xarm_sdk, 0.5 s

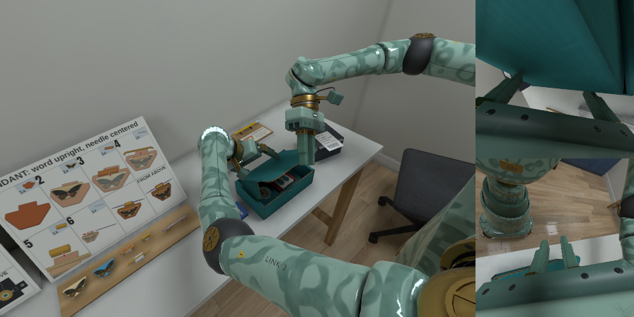R 401 32 1018, -54 48 -69, 1 82 57, 22. L 565 40 887, -13 -65 -75, 53 59 -61, 110. Base. Camera 160 382 1430, 61 -39 -69, -61 -79 -10
right.set_servo_cartesian([400.8, 32.0, 1017.8, 140.5, -26.7, -160.1])
right.set_gripper_position(168)
left.set_servo_cartesian([564.9, 39.8, 887.3, -140.8, 15.7, 150.2])
left.set_gripper_position(850)
base.move(0.0, 0.0, 0.0)

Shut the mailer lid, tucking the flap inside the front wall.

right.set_servo_cartesian([404.0, 38.0, 990.1, 140.6, -26.4, -160.6])
left.set_servo_cartesian([564.7, 39.9, 887.1, -140.9, 15.8, 150.1])
base.move(0.1, 0.0, 0.0)
